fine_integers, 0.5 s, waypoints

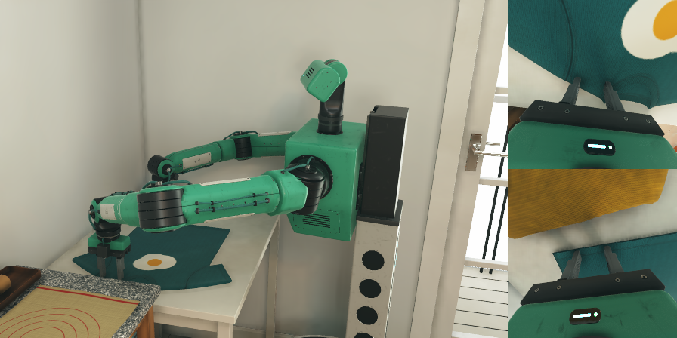R 646 -17 795, 0 0 -100, -99 -12 0, 46. L 601 372 794, -1 1 -100, -99 -12 1, 46. Base. Camera -211 1498 1586, 30 -90 -32, -94 -33 3
64640,-1704,79487,-23435,20858,-4,4595,60054,37231,79425,-23480,20868,134,4598,0,0,0

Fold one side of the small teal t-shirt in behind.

64663,-1689,79295,-23440,20863,8,4097,60075,37239,79117,-23488,20873,159,4097,2,0,0
